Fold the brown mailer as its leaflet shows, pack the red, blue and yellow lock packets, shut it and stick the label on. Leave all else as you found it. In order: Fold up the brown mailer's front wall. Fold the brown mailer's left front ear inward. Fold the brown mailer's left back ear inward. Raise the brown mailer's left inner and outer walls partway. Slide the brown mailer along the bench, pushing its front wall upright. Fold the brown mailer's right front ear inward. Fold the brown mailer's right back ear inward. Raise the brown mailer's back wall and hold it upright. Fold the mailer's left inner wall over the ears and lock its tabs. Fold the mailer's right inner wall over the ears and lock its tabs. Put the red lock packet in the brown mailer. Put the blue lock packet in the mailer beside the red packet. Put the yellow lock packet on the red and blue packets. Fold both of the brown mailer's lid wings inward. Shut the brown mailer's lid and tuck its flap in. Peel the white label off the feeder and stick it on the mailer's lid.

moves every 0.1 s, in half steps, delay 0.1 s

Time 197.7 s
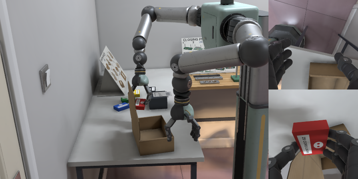C521 R496669650496594466600501490051t500463645i523532646m500532647r477527647e514565739 L537665542500600501401500483085t500552645i523450647m500449647r477449647e591568499

R535508382499474498500e465508384
R526522384500474500500e471518379
R519530412500478500500e484524403
R514532443498484501500e493526434
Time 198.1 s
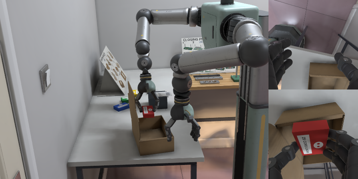C521 R504671624503594466600500510051t500463645i523532646m500532647r477527647e507567715 L537665542500600501401500483085t500552645i523450647m500449647r477449647e591568499

R506520476
R502506496
hold
hold
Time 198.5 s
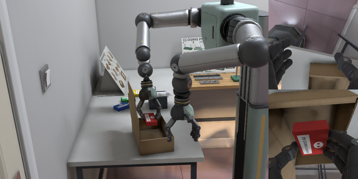C521 R506676616505594466599500517051t500463645i523532646m500532647r477527647e506571706 L537665542500600501401500483085t500552645i523450647m500449647r477449647e591568499

hold
hold
hold
R501498504 L503498503
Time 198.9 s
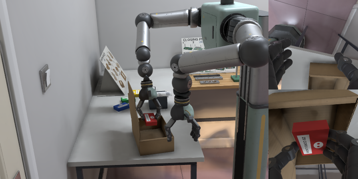C521 R506676616505594466599500517051t500463645i523532646m500532647r477527647e506571706 L537665542500600501401500483085t500552645i523450647m500449647r477449647e591568499

hold
hold
hold
R500524503
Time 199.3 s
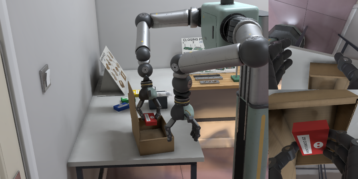C521 R506676617505594466599500517051t500463645i523532646m500532647r477527647e506571706 L537665542500600501401500483085t500552645i523450647m500449647r477449647e591568499

R500552503
R501570502
R501574502
R501556502
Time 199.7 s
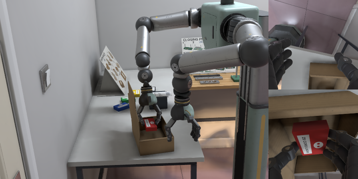C521 R506686617506594466599500517051t500463645i523532646m500532647r477527647e506578705 L537665542500600501401500483085t500552645i523450647m500449647r477449647e591568499

R503534503
R503520503
R503518503
R501512502
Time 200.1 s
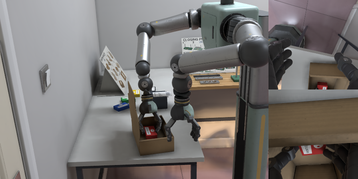C521 R506695617505594466599500517051t500463645i523532646m500532647r477527646e507584703 L537665542500600501401500483085t500552645i523450647m500449647r477449647e591568499

R501508502
hold
hold
R501498502500500500500
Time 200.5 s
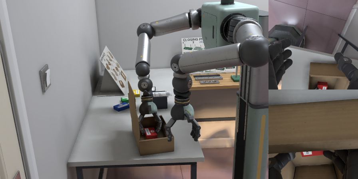C521 R506696617506594465599500517051t500463645i523532646m500532647r477527646e507585703 L537665542500600501401500483085t500552645i523450647m500449647r477449647e591568499

hold
hold
hold
R501500502
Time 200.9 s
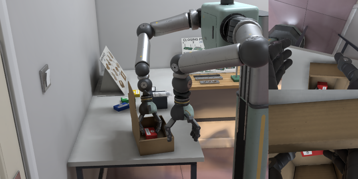C521 R505695617507593465599499517051t500463645i523532646m500532647r477527646e507585704 L537665542500600501401500483085t500552645i523450647m500449647r477449647e591568499

R501498502500500500500
hold
hold
hold
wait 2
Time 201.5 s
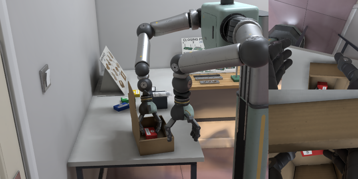C521 R505695616507593465598499517051t500463645i523532646m500532647r477527646e507585704 L537665542500600501401500483085t500552645i523450647m500449647r477449647e591568499

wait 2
Rt500508499i500495500r500501500
R503502503t500503500i500498500m500497500
R503506503503502503500t500499500i500501500m500501500r500501500
R501506504
Rt500499500i500501500m500501500
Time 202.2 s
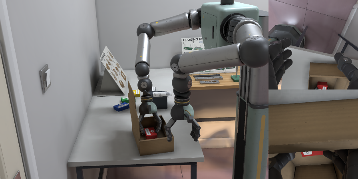C521 R506696616506594465599500517053t500462645i523533646m500533647r477527646e507585703 L537665542500600501401500483085t500552645i523450647m500449647r477449647e591568499

R501506504i500501500m500501500r500502501
Rt500498500i500502500m500502500r500504501
Rt500494500i500506500m500507500r500510501
Rt500490500i500509500m500510500r500520501
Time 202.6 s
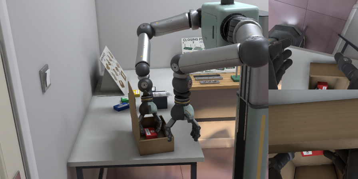C521 R505696617506594466599500516056t500461645i523534646m500534647r477527645e507585703 L537665542500600501401500483085t500552645i523450647m500449647r477449647e591568499

Rt500489500i500512501m500512500r500526501
Rt500489500i500512500m500511499r500527499
Rt500494499i500512500r500511499
Rt500497500i500511500r500499500
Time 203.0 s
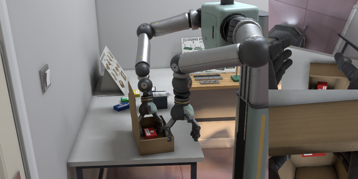C521 R505696617506594466599500516078t500451645i523542647m500546647r477552647e507585703 L537665542500600501401500483085t500552645i523450647m500449647r477449647e591568499

Rt500500499i500510500
Rt500501500r500495501
Ri500506500
R503498503
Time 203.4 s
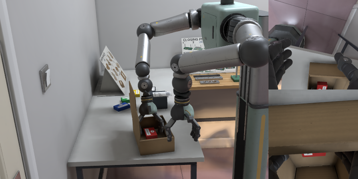C521 R505696617506594466599500516084t500449645i523552647m500550646r477551647e507585703 L537665542500600501401500483085t500552645i523450647m500449647r477449647e591568499

R505470503i500503500
R505432503i500499500
R504398507500502500500i500496500
R503386516502504499500
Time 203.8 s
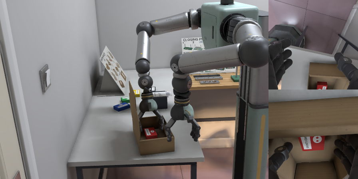C521 R506689617505594466599500516084t500449645i523555647m500550646r477550647e506581705 L537665542500600501401500483085t500552645i523450647m500449647r477449647e591568499

R498414549506514498500i500497500e501436547
R490458591510526496500e507460568
R481492615512534495500e513484582
R476512622512538495500e519498582
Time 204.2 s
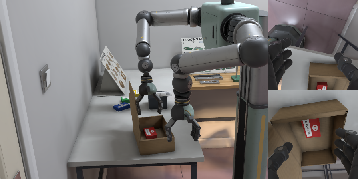C521 R505672627503595469600499505084t500449645i523551646m500550646r477550647e507568716 L537665542500600501401500483085t500552645i523450647m500449647r477449647e591568499

R465518621512538495500e521496575
R456520616512538495500
R445516610512538495500
R439516607512538495500
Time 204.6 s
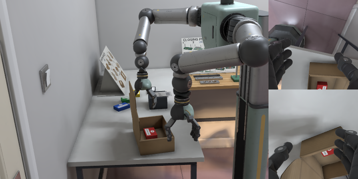C521 R497675653499597477597496477084t500449645i523551646m500550646r477550647e512568733 L537665542500600501401500483085t500552645i523450647m500449647r477449647e591568499

R438516608514538495500
R438516608514538495500e511500525
R438516605513536497500e507498517
R435516608513536497500e503502513
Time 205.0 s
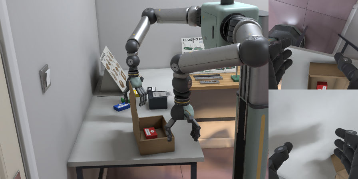C521 R484679677498599487586495450084t500449645i523551646m500550646r477550647e516568742 L537665542500600501401500483085t500552645i523450647m500449647r477449647e591568499

R435516608512538495500e502508506
R438516605512538495500e497510497
R449512587511530498500
R463510564509522498500
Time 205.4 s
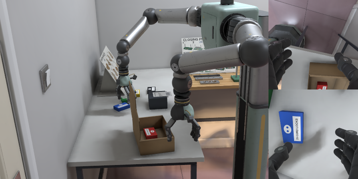C521 R469683700499600496569497427084t500449645i523551646m500550646r477550647e517569744 L537665542500600501401500483085t500552645i523450647m500449647r477449647e591568499

R481504536504512499500
R495500512
R501498502
R503498500501500502500
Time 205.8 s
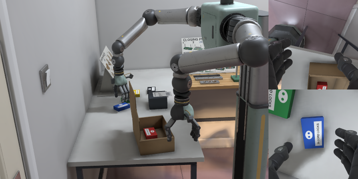C521 R464684709501600500560499420084t500449645i523551647m500550646r477550647e516570743 L537665542500600501401500483085t500552645i523450647m500449647r477449647e591568499

hold
R502500499i500499500m500498500
R503516500t500504500i500495500m500494500r500496500
R503538503
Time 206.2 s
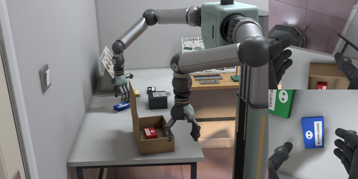C521 R464684709500600500560500420084t500449645i523550646m500550646r477550647e516571743 L537665542500600501401500483085t500552645i523450647m500449647r477449647e591568499

R503550503500502500500t500504500i500495500m500494500r500496499
R501550502t500503500i500495500m500494500r500495500
R501540502i500495500m500494500r500495500
R503530500t500502500i500495500m500495500r500495500
